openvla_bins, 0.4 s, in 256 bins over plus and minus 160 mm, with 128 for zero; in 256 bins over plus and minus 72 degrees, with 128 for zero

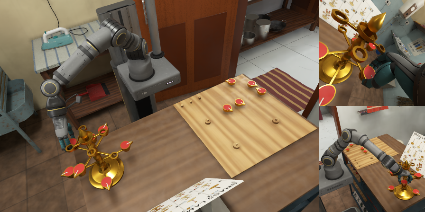R -335 140 812, 12 70 71, 12 70 -71, 36, tips 12 15 104, 18 63 105, 3 63 105. Base. Camera 830, -12 -69 -71

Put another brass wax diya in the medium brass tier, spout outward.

128 129 128 128 128 128 117 128 116 130 128 136 129 128 133 129 128 128 128
